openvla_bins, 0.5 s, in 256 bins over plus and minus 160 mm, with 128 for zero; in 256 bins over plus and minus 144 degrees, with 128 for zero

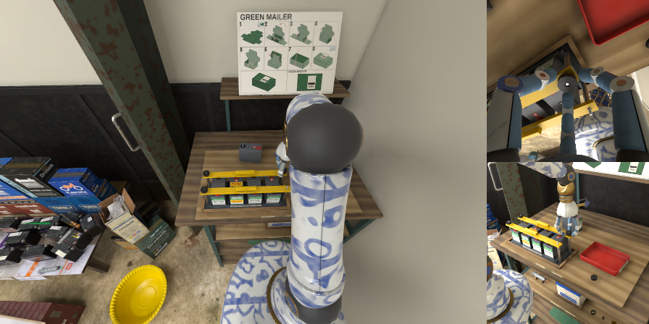R 168 31 724, 0 68 73, 51 63 -59, 35, tips 0 -26 146, 22 13 146, -22 12 147. Base. Camera 1549, 0 -67 -74

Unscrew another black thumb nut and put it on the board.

127 128 128 128 127 127 43 128 133 128 125 126 128 131 126 128 128 128 128
